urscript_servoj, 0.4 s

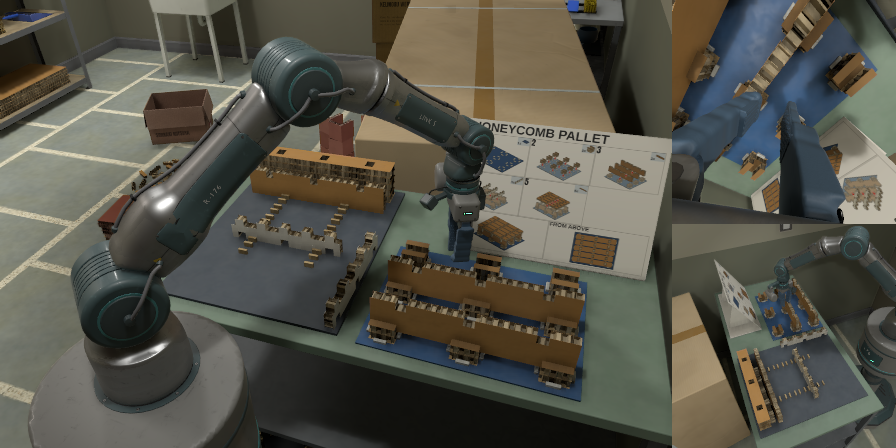R joints 49 46 80 0 54 27, 454 -490 131, -1 0 -100, 97 25 -1, 29. Torso joints 186. Base. Camera -500 -481 872, 79 20 -58, 22 -98 -5
servoj([0.8557, 0.7946, 1.4000, -0.0065, 0.9452, 0.4693])
rq_move(173)
set_torso([0.186])
set_base([0.000, 0.000, 0.0000])

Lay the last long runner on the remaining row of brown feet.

servoj([0.7664, 0.7760, 1.4409, -0.0199, 0.9256, 0.2623])
set_base([0.000, 0.000, 0.0001])
